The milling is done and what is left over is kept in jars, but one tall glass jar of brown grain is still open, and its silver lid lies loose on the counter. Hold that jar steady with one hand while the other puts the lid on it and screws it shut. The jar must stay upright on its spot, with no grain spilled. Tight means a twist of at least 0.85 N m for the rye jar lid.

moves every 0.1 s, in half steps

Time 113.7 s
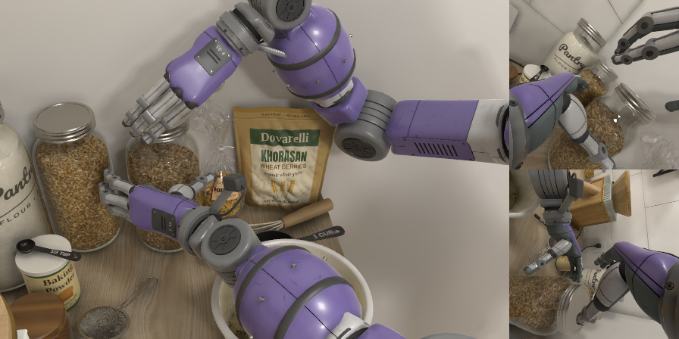C538 R471600411442576529456501410096t514489623i521604625m503606625r487607621e549618435 L466626410492522597600505507096t515530612i521377613m504377614r488376611e545610311

R497498499
R498500501
hold
R499500504
R495500516500504500500
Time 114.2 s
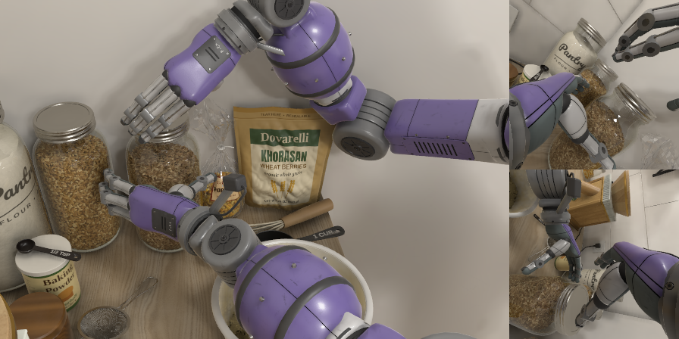C538 R471599411442576529456501410096t515488623i521604625m503606625r487607621e549618435 L466626410492522597600505507096t515530612i521377613m504377614r488376611e545610311

R491502530500508500500
R486504542500512500500
R485508547500512500500
R487520538500510500500
R491534526500508500500
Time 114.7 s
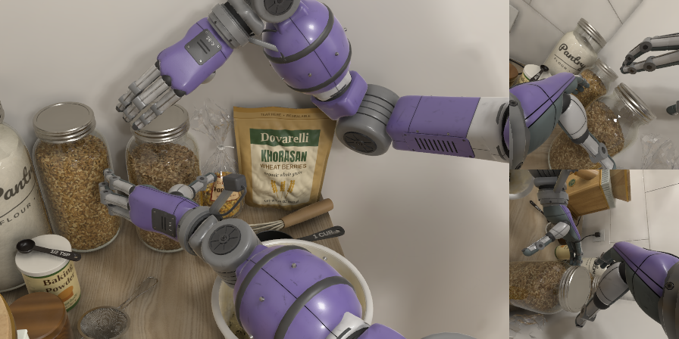C538 R468601421445576534448501415096t515488623i521604625m503606625r487607621e551618438 L466626410492523597600505507096t515530612i521377613m504377614r488376611e545610311

R495538512
R499530504
R500516500
hold
R500502500
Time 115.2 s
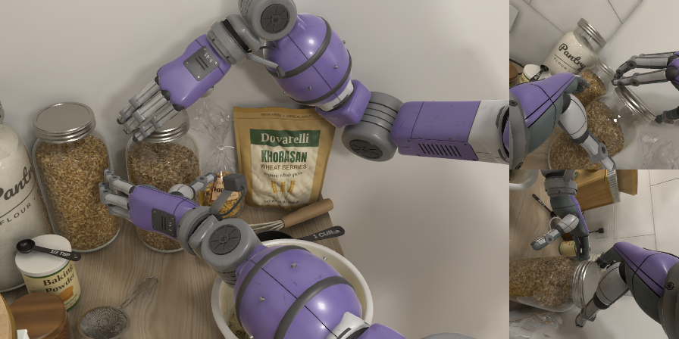C538 R467607423445576535446500416096t515488623i521604625m503606625r487607621e553621439 L466626410492523597600505507096t515530612i521377613m504377614r488376611e545610311

Ri501502499
hold
Ri501502499
Ri500501500m501499500r500499500
Rt500504501i500501500m501494500r500494500
R500502500i500500501
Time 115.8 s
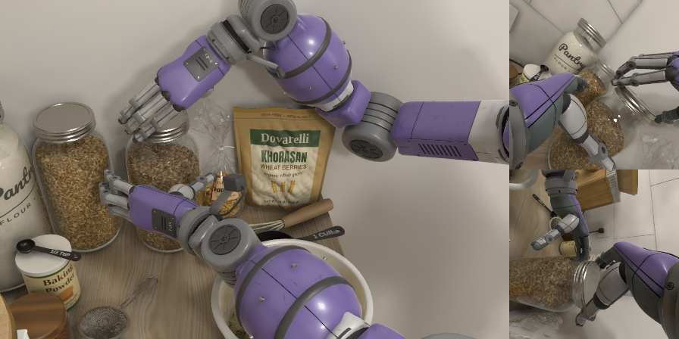C538 R467608423445576535446500416096t515490624i521605625m504603625r487603621e553621439 L466626410492523597600505507096t515530612i521377613m504377614r488376611e545610311

Rt500505501i500499500m500494500r500495500
Rt500506500i500501500m500494500r500495500
Rt500506500i500501500m500494500r500494500
Rt500505500m500499500r500495500
Rt500505500r500494500
R500502500t500502501i500497501m500498501r500499500
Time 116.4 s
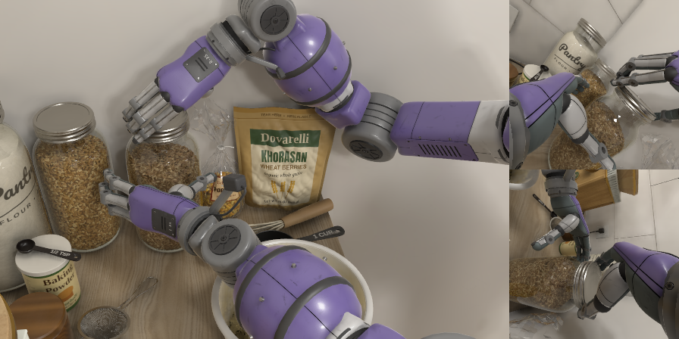C538 R467608423445576535446500416088t515499624i521605625m504599625r487594621e553621439 L466626410492522597600505507096t515530612i521377613m504377614r488376611e545610311

R500504500500508500500t500509501i500493502m500495501r500501500e498508492
R499506498500518500500t500517501i500489503m500492501
R497506497500528500500t501522500i500489503m500491500
R497506497502534499500t502521500m500491500
R497506497502538499500i499490502
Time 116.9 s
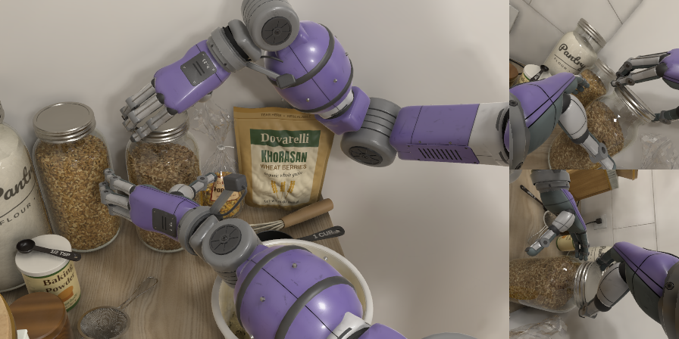C538 R467608422452576544433500426084t514501625i521601626m504598625r487595621e552623436 L466626410492522597600505507096t515530612i521377613m504377614r488376611e545610311

R495506497502540499500
R496504499499540498500
R496504499499544498500
R496504501501546497500
R496504501502546499500
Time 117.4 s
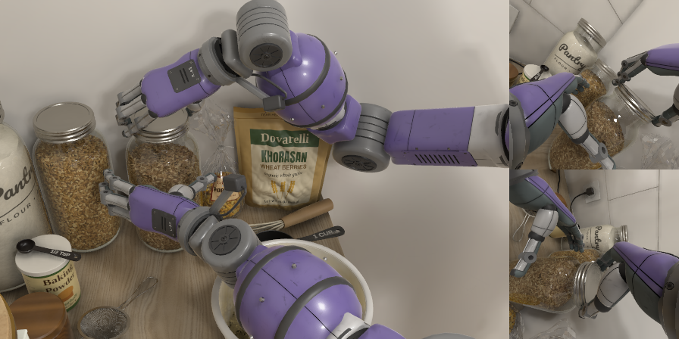C538 R467608422470576558411500454085t514500624i521601626m503597625r487595621e547622431 L466626410492522597600505507096t515530612i521377613m504377614r488376611e545610311

R496504501502546499500
R496504501501546497500
R496504501499544498500
R497504503499542498500
R497504503502540499500
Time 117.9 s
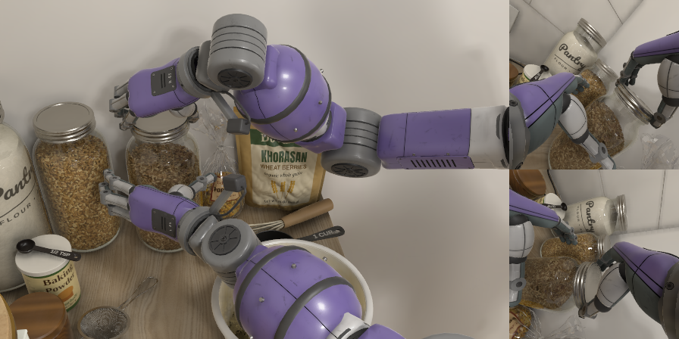C538 R466608422494576565400500491085t514500624i521601626m503597625r487595621e540618422 L466626410492522597600505507096t515530612i521377613m504377614r488376611e545610311

R499504503502538499500
R499506503499536498500
R499504503499534498500t503522500i499491502m501493500
R499504503501524497500
hold
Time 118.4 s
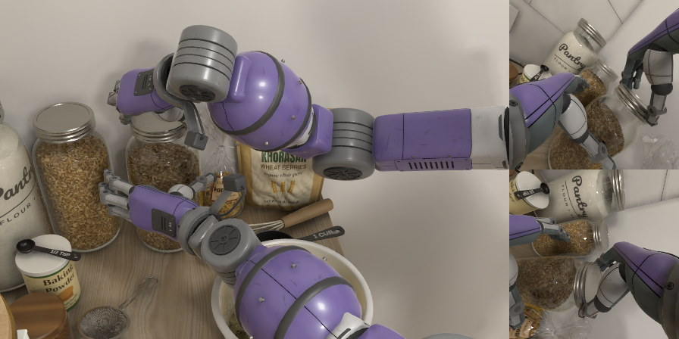C538 R466608422513576564402500520084t514500624i521602626m503597625r487595621e536614415 L466626410492522597600505507096t515530612i521377613m504377614r488376611e545610311

R503504503499504498500
hold
Rt503520500
R503502503t501510501i499496501m501497500
R503500501t500499500i500501500m500500501
R503498501m500501500r500501500
Rt500499500i500501500m500501500r500502500
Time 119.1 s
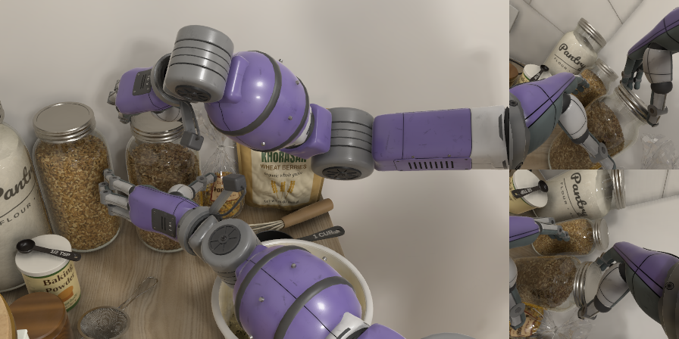C538 R466608422514576564402501521088t514498624i521603625m503599625r487595621e535614414 L466626410492522597600505507096t515530612i521377613m504377614r488376611e545610311

R503498501500496500500t500498500i500501500m500502500r500503500
R503500501500486500500t500497500m500503500r500504500
R504500501500470500500t500490499i500501500m500507500r500510500
R507500502500452500500
R509500503500436500500t501494499i500502499m501503500
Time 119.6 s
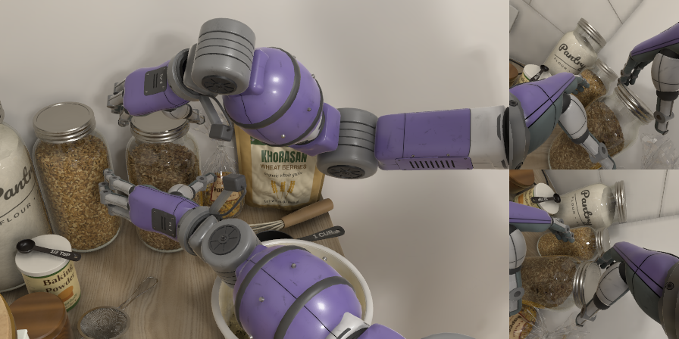C538 R467608422497576565400500495096t514489623i521605625m503606625r487606622e539617419 L466626410492522597600505507096t515530612i521377613m504377614r488376611e545610311

R510502505500422500500
R508500506500416500500
R508500506500416500500
R508500506497420499500
R506500506497430499500
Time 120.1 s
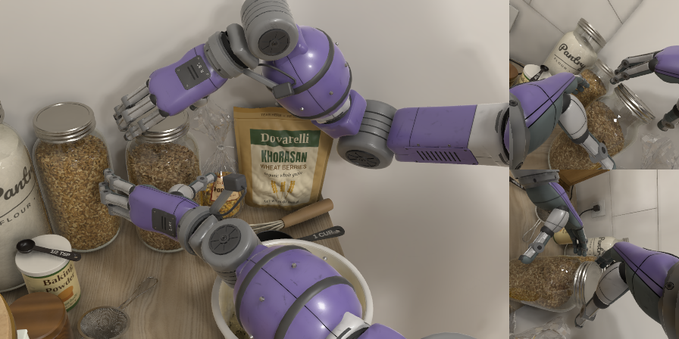C538 R467608422455576547428501430096t515487623i521606624m504606625r487607621e550623434 L466626410492523597600505507096t515530612i521377613m504377614r488376611e545610311

R502500508498446501500
R502500506500464500500
R501502504500480500500
hold
hold
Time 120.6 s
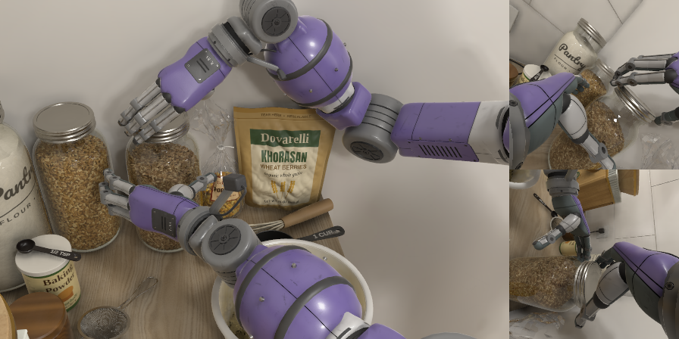C538 R467608423445575535447501415096t515487623i521606624m504606625r487607621e554622439 L466626410492523597600505507096t515530612i521377613m504377614r488376611e545610311

hold
L500500515t500498501i500503502m500502502r500502502
L503500529t500500501i500502501m501500500
L505500534t500496502i500504502m500501500
L502500527t500498501i500501500m500501501
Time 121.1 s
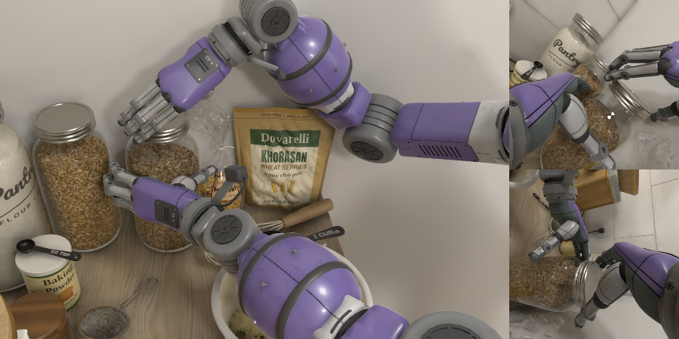C538 R467608423445576535446500416096t515487623i521606624m504606625r487607621e554622439 L467626415492522597600505507096t515528614i521380615m504378614r488378613e546610316

L500500515i500502501
L501500504t500494503i500504502m500503501
Lt500490505i499507503m500504501
L500500500t500503498i500498499m500500501
Lt500505498i500497499m500499500
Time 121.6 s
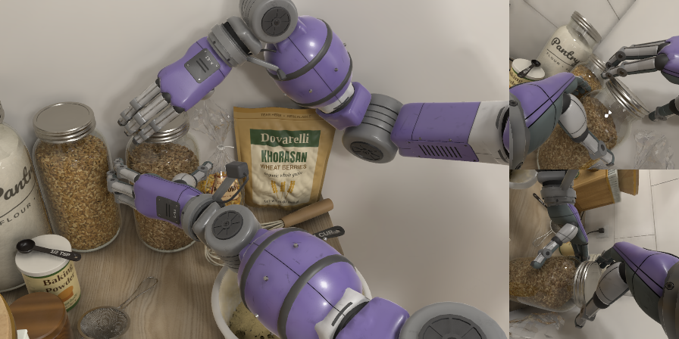C538 R467608423445576535446500416096t515487623i521606624m504606625r487607621e554622439 L467626416492522597600505507096t515523616i521383616m504380616r488378613e547609319

Lt500506497i500495498m500498500
Rt500504501i500492501m500497500r500497500
Rt500506502i500490502m500495500r500495500
Rt500506501i500492501m500495500r500495500
Rt500506501i500498501m500495500r500495500
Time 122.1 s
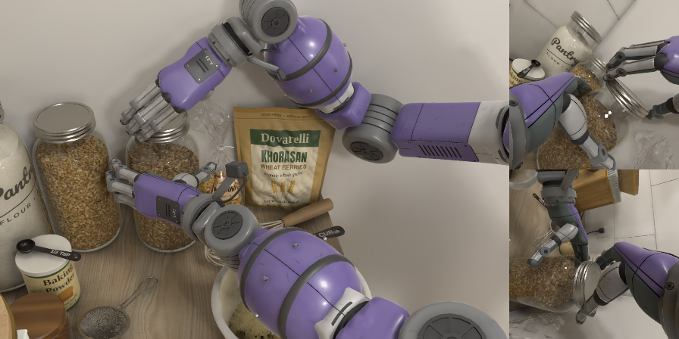C538 R467608423445576535446500416092t515493624i521599625m504601625r487601621e554622438 L467626416492522597600505507096t515527614i521380615m504379616r488378613e547609319

Rm500495500r500495500
Ri500499500m500495500r500495500
Rt500504502i500495501m500498500r500495500
Rt500522503i500485502m500493500
Rt501539501i499475502m500488500
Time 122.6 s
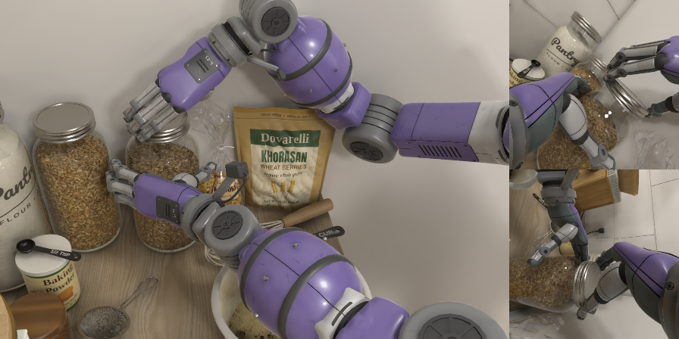C538 R467608423445576535446500416084t515499626i521598625m504599625r488594621e554622438 L467626416492522597600505507096t515527614i521380615m504379616r488378613e547609319

Rt502544498i499472501m500485500
Ri499471501m500484500r500499500
Rt501541497i499470500
Rm501484500
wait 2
R498504501
R498510501
R498514501
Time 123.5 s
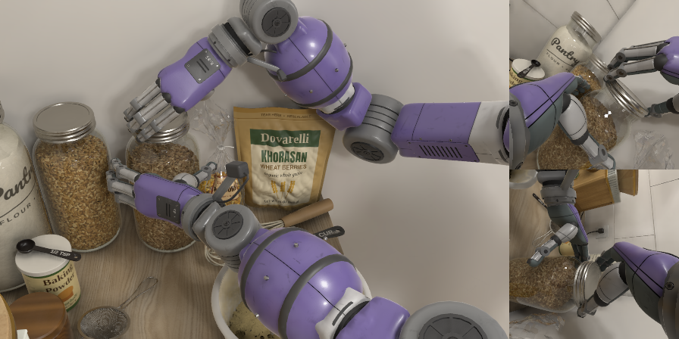C538 R467608423444575535446500416082t515500626i521597625m503598625r488593621e554622439 L467626416492522597600505507096t515527614i521380615m504379616r488378613e547609319

R496518501
R497520503
R495522504
R495522504
hold
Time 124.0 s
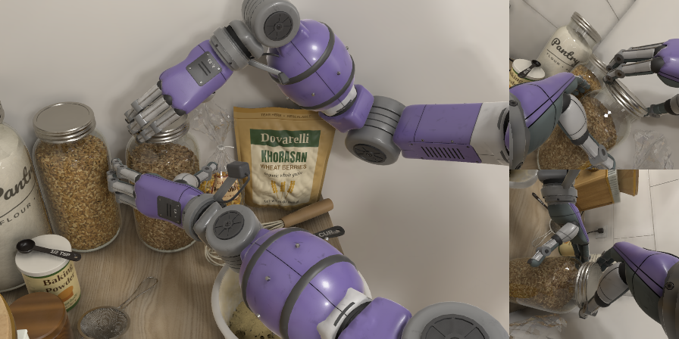C538 R468609422444575535446499416082t512500626i519597625m503598625r488593621e555623439 L467626416492522597600505507096t515527614i521380615m504379616r488378613e547609319

hold
R493520504501502496500 Lt500498502i500502502m500503502r500504503
R493520504501504496500 Lt500495503i500504503m500505504r500506504
R492520502501514496500t506542498i501472501 Li500505504m500505504r500506504
R492520502501524496500 Li500505504m500506504r500506504
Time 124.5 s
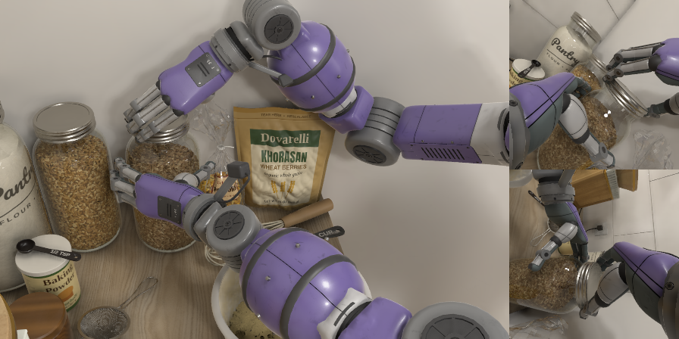C538 R467609422446575538441499420082t512500626i520597625m503598625r488593621e554624438 L467626416492522597600505507096t515522617i521384619m504384620r488384617e547609319

R492520500503532495500 Li500506503m500506503r500506503
R492520500503534495500 Lt500499501i500508504m500506503r500506503
R492520500501538496500t508542498 Lt500498502i500507504m500506503r500506503
R492520500501542496500 Lt500497502m500505502r500505502
R492520502501544496500t505544497i500473501m501486500 Lt500496502i501500500m500505502r500505501
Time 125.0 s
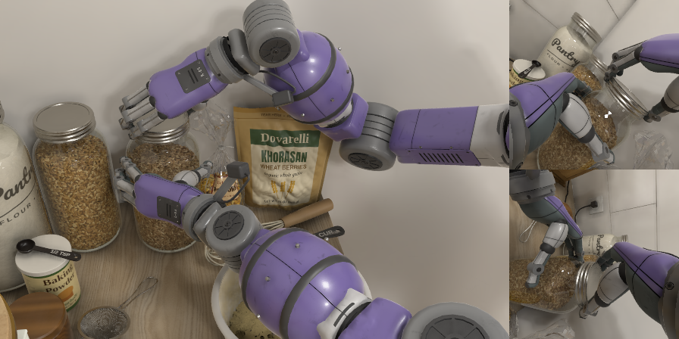C538 R467609422461575553418499442083t512500626i520597625m503598625r488593621e551624434 L467626416491522597600505508096t515519620i521392623m504392624r488394621e547609319

R490520503501544496500 Lt500494503i500499499m500499500r500504500
R490520503501544496500 Lt500495503r500505500
R491520505501544496500 Lt500495502m500499499r500502500
R491520505501544496500 Lt500495502r500501501
R491520505501544496500 Lt500494502
